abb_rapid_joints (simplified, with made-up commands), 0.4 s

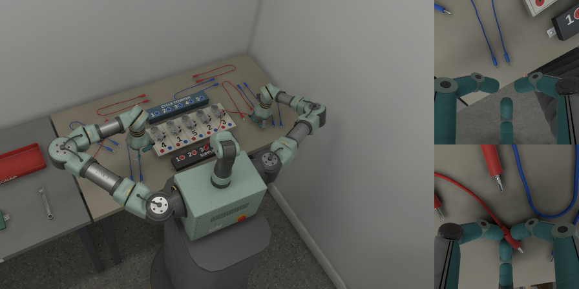R joints 89 70 -110 88 -112 80 -52, 452 -501 -2, 1 0 -100, -68 -73 -1, 11, tips 0 -13 131, 13 7 131, -12 5 130. L joints 105 43 -94 127 -112 108 -41, 384 167 187, 0 0 -100, 0 -100 0, 23, tips 0 20 132, 17 -10 132, -17 -10 132. Torso joints 377. Base. Camera -482 404 1540, 47 -34 -81, -44 -89 11
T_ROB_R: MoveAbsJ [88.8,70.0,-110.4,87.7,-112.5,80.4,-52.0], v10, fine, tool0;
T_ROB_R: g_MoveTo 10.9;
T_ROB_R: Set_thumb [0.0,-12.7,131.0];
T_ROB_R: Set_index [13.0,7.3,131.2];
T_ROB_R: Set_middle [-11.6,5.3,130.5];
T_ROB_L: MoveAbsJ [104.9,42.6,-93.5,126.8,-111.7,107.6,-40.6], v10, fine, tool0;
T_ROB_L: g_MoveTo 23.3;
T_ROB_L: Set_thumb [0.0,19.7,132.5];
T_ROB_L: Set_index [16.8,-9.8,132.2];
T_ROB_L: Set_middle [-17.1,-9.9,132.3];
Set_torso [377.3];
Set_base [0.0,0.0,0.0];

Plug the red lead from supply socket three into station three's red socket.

T_ROB_R: MoveAbsJ [90.3,70.4,-110.3,88.4,-112.9,82.3,-52.6], v20, fine, tool0;
T_ROB_R: g_MoveTo 0.0;
T_ROB_R: Set_thumb [0.0,-10.1,129.3];
T_ROB_R: Set_index [5.2,2.6,127.4];
T_ROB_R: Set_middle [-5.8,3.8,127.1];
T_ROB_L: g_MoveTo 23.4;
T_ROB_L: Set_thumb [0.0,19.9,132.6];
T_ROB_L: Set_index [17.3,-9.8,132.2];
T_ROB_L: Set_middle [-17.2,-9.9,132.2];
